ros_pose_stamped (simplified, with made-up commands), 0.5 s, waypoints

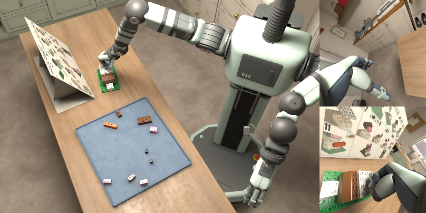R 118 -697 82, 0 -1 -100, -9 -100 1, 0, tips 17 37 68, 15 35 103, 5 36 63, -9 34 56. L 571 94 390, 0 0 -100, -100 0 0, 81, tips 13 10 103, 18 -89 104, 3 -89 105, -11 -90 102. Base. Camera 996 -12 1280, -53 -23 -82, -41 91 0
right_pose: {position: {x: 0.1180, y: -0.6971, z: 0.0819}, orientation: {x: 0.999, y: -0.044, z: -0.002, w: 0.006}}
right_gripper: {position: 0.0000}
right_thumb: {thumb_x: 0.0174, thumb_y: 0.0366, thumb_z: 0.0676}
right_index: {index_x: 0.0153, index_y: 0.0353, index_z: 0.1028}
right_middle: {middle_x: 0.0050, middle_y: 0.0363, middle_z: 0.0626}
right_ring: {ring_x: -0.0088, ring_y: 0.0338, ring_z: 0.0560}
left_pose: {position: {x: 0.5708, y: 0.0941, z: 0.3898}, orientation: {x: 0.707, y: -0.707, z: 0.000, w: 0.002}}
left_gripper: {position: 0.0806}
left_thumb: {thumb_x: 0.0126, thumb_y: 0.0103, thumb_z: 0.1033}
left_index: {index_x: 0.0178, index_y: -0.0890, index_z: 0.1043}
left_middle: {middle_x: 0.0034, middle_y: -0.0895, middle_z: 0.1053}
left_ring: {ring_x: -0.0106, ring_y: -0.0901, ring_z: 0.1021}
base: {forward: 0.0000, left: 0.0000, turn_left: 0.000}

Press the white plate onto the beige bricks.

right_pose: {position: {x: 0.1160, y: -0.6912, z: 0.0629}, orientation: {x: 0.999, y: -0.047, z: -0.003, w: -0.005}}
right_thumb: {thumb_x: 0.0176, thumb_y: 0.0367, thumb_z: 0.0678}
right_index: {index_x: 0.0135, index_y: 0.0454, index_z: 0.1057}
right_middle: {middle_x: 0.0048, middle_y: 0.0365, middle_z: 0.0624}
right_ring: {ring_x: -0.0087, ring_y: 0.0336, ring_z: 0.0564}
left_pose: {position: {x: 0.5710, y: 0.0934, z: 0.3902}, orientation: {x: 0.707, y: -0.707, z: -0.001, w: 0.001}}
base: {forward: 0.0001, left: -0.0001, turn_left: 0.000}
